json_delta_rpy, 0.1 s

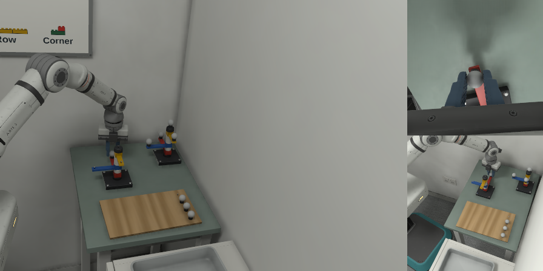R 456 506 59, -1 1 -100, 100 -1 -1, 23. Camera 438 -899 968, 23 84 -49, 97 -18 14

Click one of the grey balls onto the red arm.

{"arm": {"position": {"x": 0.0, "y": 0.1, "z": -1.2}, "grip": 0.00}}
